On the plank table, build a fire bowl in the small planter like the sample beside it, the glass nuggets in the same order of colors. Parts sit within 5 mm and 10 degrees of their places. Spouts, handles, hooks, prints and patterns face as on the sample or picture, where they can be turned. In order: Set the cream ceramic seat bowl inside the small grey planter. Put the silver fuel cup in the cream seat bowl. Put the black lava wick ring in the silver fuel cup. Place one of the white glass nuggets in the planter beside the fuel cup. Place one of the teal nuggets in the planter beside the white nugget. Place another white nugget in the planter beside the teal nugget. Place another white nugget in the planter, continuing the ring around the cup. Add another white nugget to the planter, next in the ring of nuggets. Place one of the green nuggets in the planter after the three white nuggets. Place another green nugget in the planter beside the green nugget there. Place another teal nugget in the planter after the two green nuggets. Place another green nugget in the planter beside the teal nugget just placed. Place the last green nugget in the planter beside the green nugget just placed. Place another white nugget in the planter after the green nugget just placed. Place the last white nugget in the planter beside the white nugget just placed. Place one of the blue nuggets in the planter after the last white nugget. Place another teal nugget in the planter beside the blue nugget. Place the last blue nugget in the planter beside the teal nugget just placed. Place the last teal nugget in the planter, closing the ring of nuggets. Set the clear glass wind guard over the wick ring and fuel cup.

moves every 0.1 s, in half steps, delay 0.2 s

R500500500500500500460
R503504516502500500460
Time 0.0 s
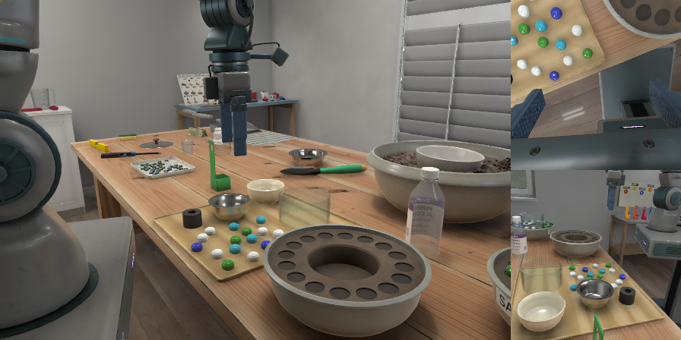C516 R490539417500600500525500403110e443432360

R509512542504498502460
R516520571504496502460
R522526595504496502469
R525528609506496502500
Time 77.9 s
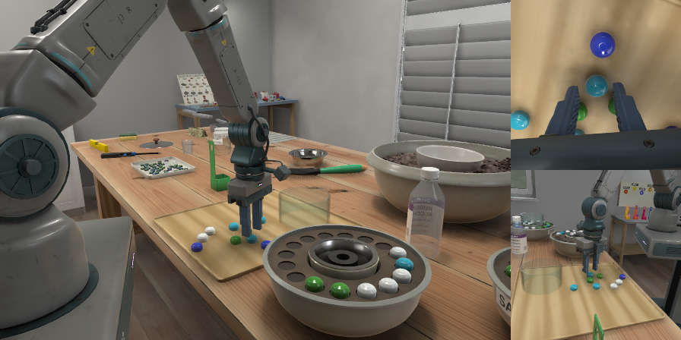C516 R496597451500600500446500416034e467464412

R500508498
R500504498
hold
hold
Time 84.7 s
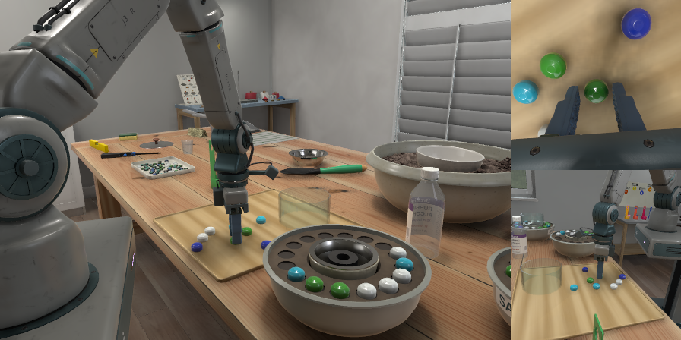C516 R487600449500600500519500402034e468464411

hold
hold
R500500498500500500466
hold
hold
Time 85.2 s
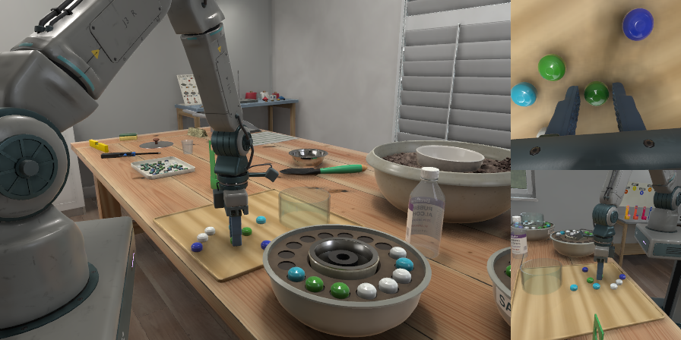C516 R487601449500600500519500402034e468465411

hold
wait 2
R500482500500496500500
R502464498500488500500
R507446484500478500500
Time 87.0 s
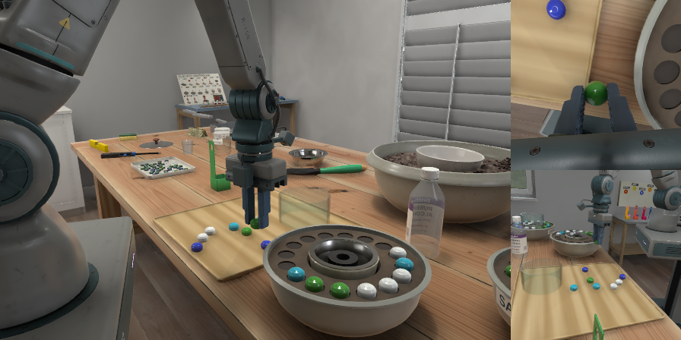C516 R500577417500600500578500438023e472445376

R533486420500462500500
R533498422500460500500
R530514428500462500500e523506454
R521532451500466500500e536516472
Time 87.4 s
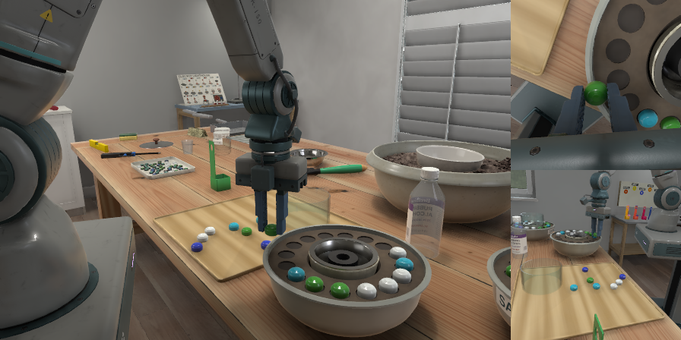C516 R508573398500600500594500465023e473441361

R510544473500474500500
R504540492498484498500
R502526498
R500510500
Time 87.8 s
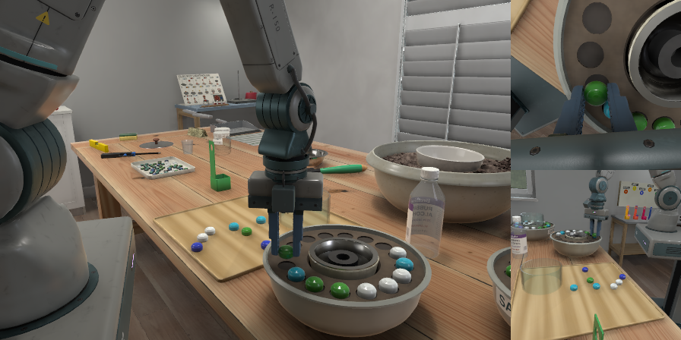C516 R511579389499600501599501485023e479444357

hold
R500500500
hold
R500500500500500500511
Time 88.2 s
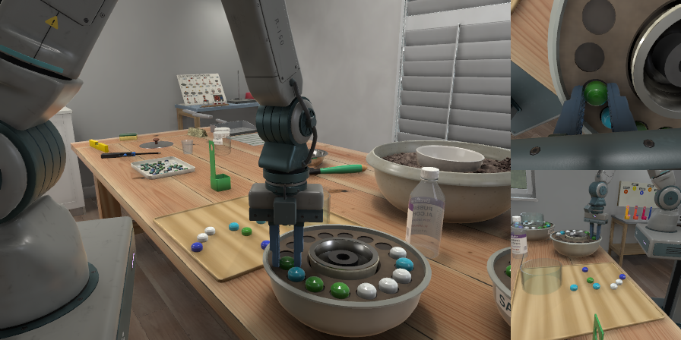C516 R511582389500600500599500487023e482446359

hold
hold
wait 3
R498476506
R495454518
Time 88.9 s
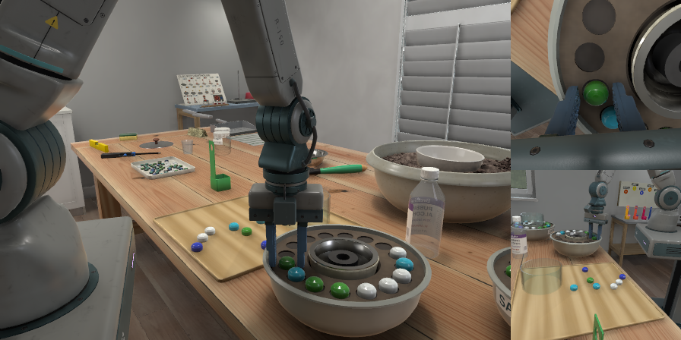C516 R511582389500600500599500487034e482446359

R485454551500502500500
R477474588
R473496610
R471512612
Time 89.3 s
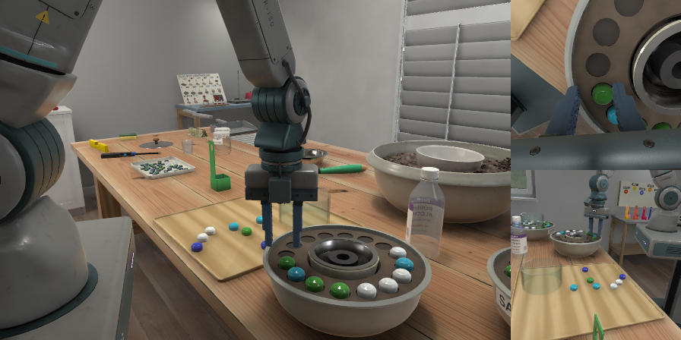C516 R509575396500600500599500487034e476443359

R469522610
R469524610502502500500
R471524610
R471524610
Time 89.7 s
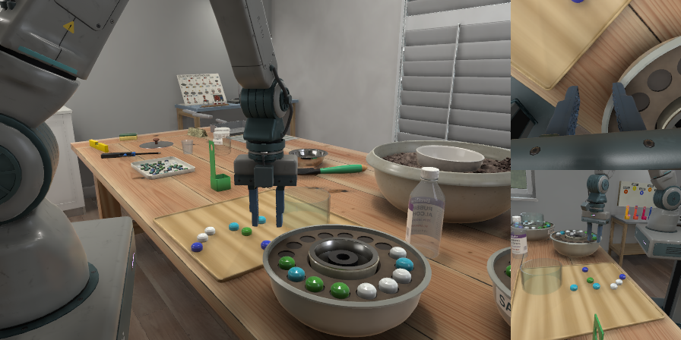C516 R503577419500600499599500486034e478446372

R471524610
R471526610500502500500
R472536606
R474548596
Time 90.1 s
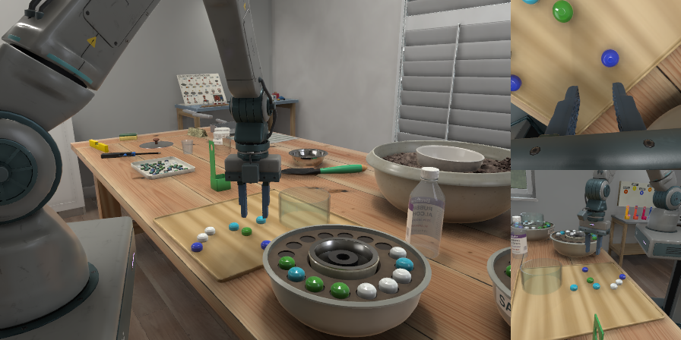C516 R497582442500600500599500485034e479454388

R482558567502500500500
R490558539
R497538514
R498514504
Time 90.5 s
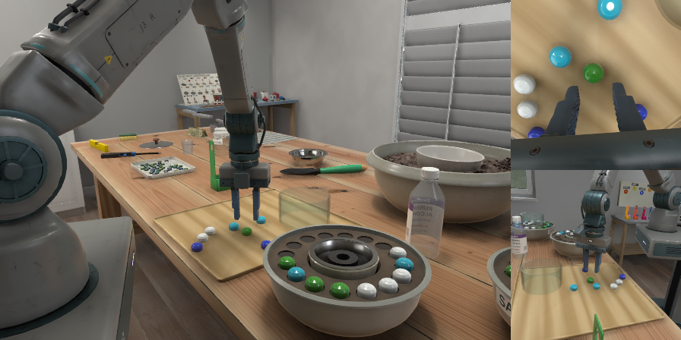C516 R493594460500600500599500484034e480467405

hold
hold
hold
hold
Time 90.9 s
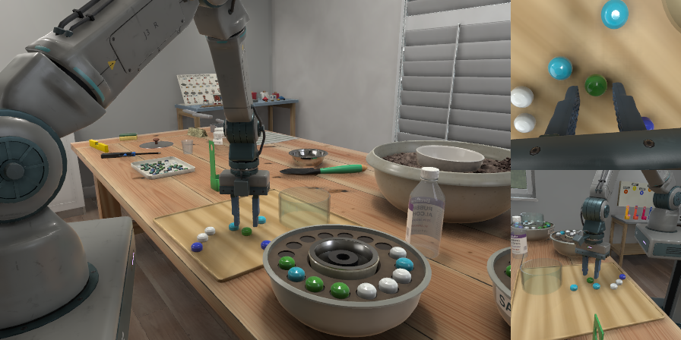C516 R493596460500600500599500485034e481468407

R500510500
R500522500
R500524500
R500518498
hold
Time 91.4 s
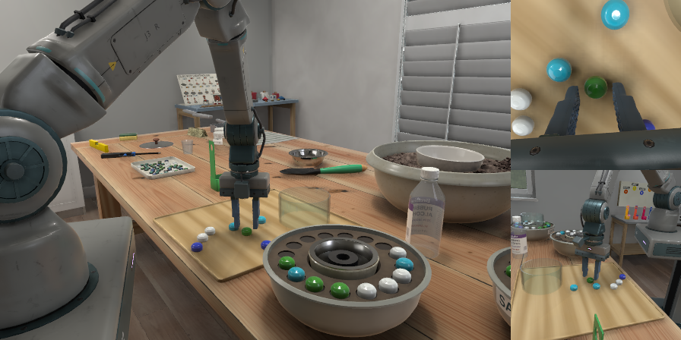C516 R493599460500600500599500485034e481470408

R500504500
hold
hold
R500500498500500500466
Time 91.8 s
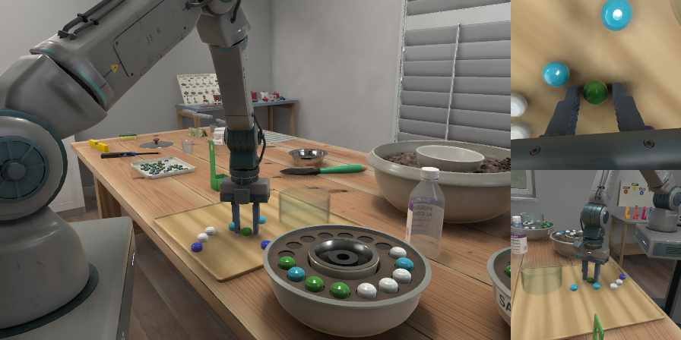C516 R493600460500600500599500485034e481471408

hold
hold
hold
hold
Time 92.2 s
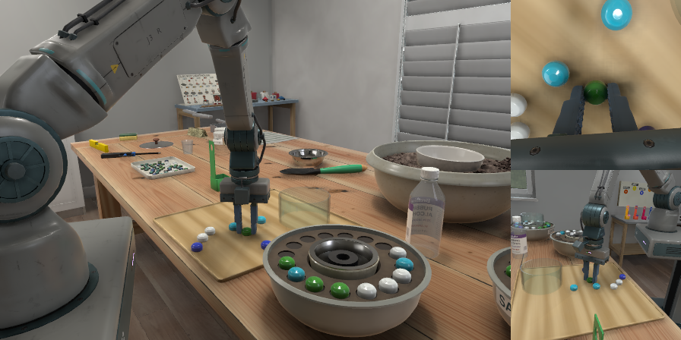C516 R493601460500600500599500485024e481471409

hold
R500476498
R502452494
R508432473
R517428449
R524434426500502502500
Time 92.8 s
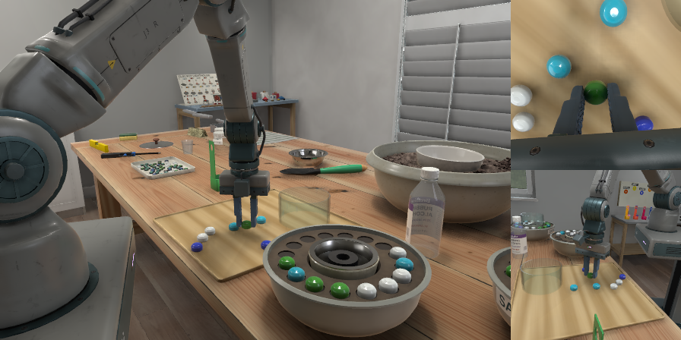C516 R493592458501600500599499485024e480465404

R527446412
R528460406
R530468404
R532472404
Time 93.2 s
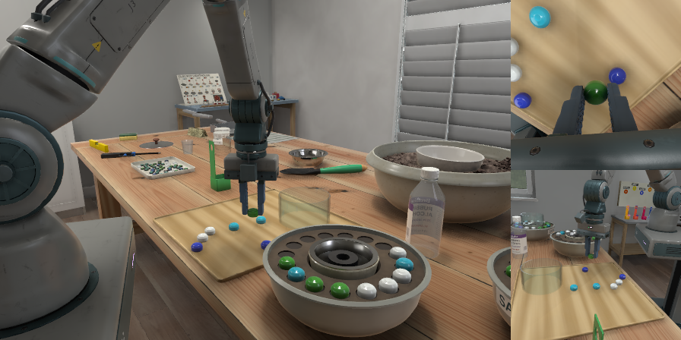C516 R498581441500600501599500484024e479454388

R532474402
R530474402
R530476400
R532482400498502500500
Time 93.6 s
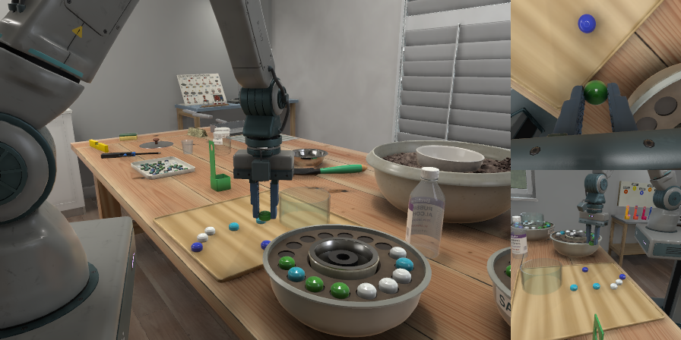C516 R504576424500600501599500484024e479448377

R530494404
R525520422
R519544445
R508548471
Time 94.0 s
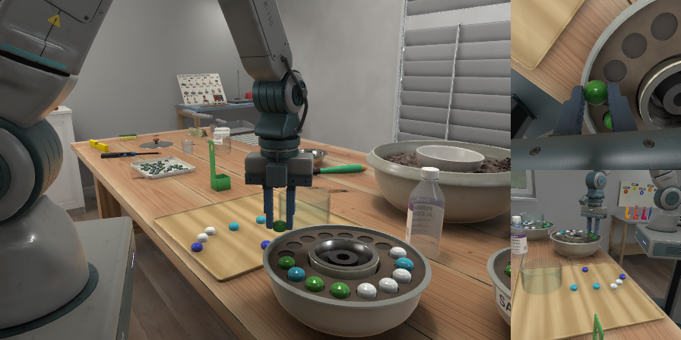C516 R511574402500600500599500483024e477444363

R503534490
R500516500500500498500
hold
hold
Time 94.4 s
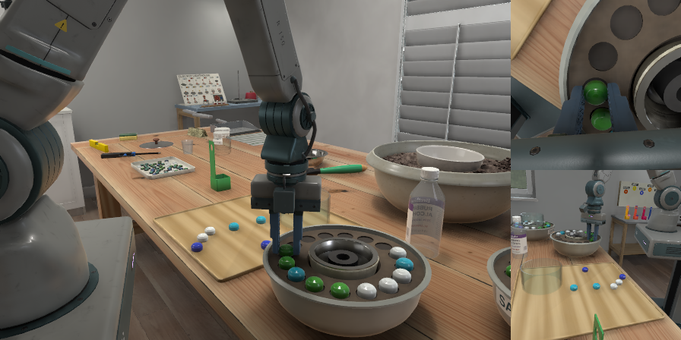C516 R512582398500600500599500483024e482447365

R500500500500500500510
hold
hold
hold
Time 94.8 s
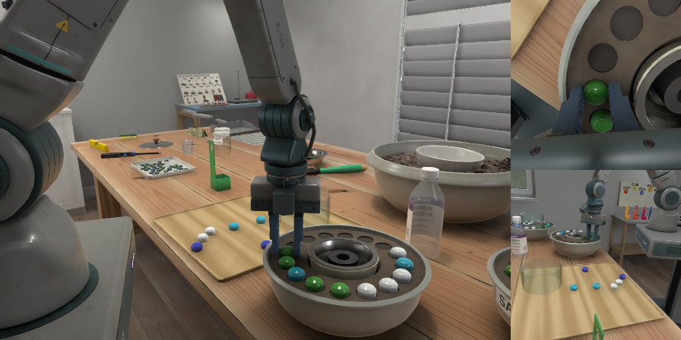C516 R512582398500600500599500483034e482447365

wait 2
R496474504500502500500
R491452513500506500500
R468446536500510500500
R448462563500512500500
